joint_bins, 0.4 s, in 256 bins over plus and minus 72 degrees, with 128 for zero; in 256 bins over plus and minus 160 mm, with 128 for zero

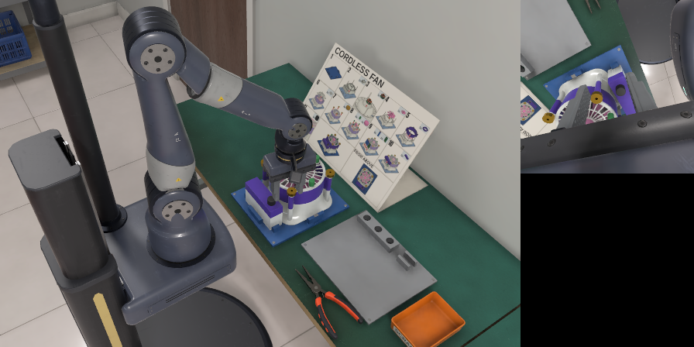R joints 18 6 120 1 54 -97, 312 -78 188, 1 1 -100, -98 19 0, 50. Torso joints 468. Base. Camera -215 -755 1128, 38 58 -72, 84 -55 1

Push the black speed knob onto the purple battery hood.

141 127 121 128 135 115 117 128 128 128 128
